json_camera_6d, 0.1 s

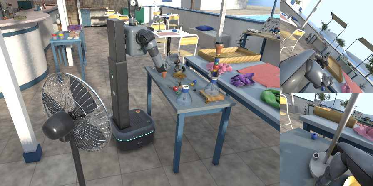R 436 -260 2198, -8 69 72, 97 -12 22, 89, tips 17 -7 124, 28 100 125, 6 96 124, -17 95 121. L 137 -726 2268, 79 41 -45, -60 37 -71, 36, tips 17 -20 124, 26 -73 125, 6 -73 124, -13 -40 67. Base. Camera 1492, -1 -89 -45
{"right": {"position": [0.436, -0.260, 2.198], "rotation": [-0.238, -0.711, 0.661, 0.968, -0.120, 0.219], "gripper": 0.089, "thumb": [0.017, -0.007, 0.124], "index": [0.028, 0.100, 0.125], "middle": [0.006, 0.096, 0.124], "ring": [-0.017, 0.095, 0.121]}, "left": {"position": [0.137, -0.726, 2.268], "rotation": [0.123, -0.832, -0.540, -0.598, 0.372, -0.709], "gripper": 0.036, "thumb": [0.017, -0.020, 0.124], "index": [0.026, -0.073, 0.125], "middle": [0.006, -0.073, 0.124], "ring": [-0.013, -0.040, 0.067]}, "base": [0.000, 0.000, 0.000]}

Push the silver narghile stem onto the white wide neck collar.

{"right": {"position": [0.436, -0.259, 2.199], "rotation": [-0.235, -0.713, 0.660, 0.969, -0.116, 0.220], "gripper": 0.072, "thumb": [0.018, 0.028, 0.126], "index": [0.028, 0.084, 0.129], "middle": [0.006, 0.084, 0.124], "ring": [-0.017, 0.093, 0.121]}, "left": {"position": [0.138, -0.726, 2.268], "rotation": [0.123, -0.832, -0.540, -0.598, 0.372, -0.710], "gripper": 0.036, "thumb": [0.017, -0.020, 0.124], "index": [0.026, -0.072, 0.125], "middle": [0.006, -0.073, 0.124], "ring": [-0.013, -0.040, 0.067]}, "base": [0.000, 0.000, 0.000]}
